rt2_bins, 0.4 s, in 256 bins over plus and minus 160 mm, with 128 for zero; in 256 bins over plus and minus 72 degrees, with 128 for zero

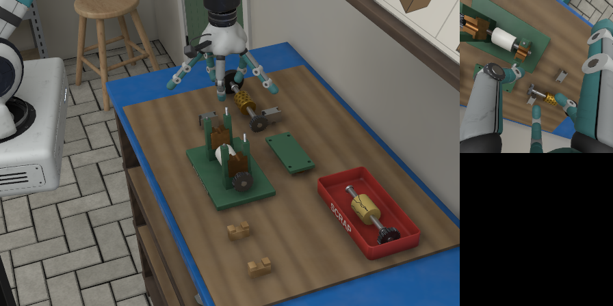R 476 332 169, -4 0 -100, 23 97 -1, 73, tips 0 -45 147, 111 -36 131, 26 36 147, -26 36 147, -111 -36 131. Base. Camera 362 -1067 986, 7 81 -58, 99 -12 -6

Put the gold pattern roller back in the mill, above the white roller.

0 156 196 105 130 133 64 136 128 128 128 128 128 128 128 128 128 128 128 128 128 128 128 128 128 128
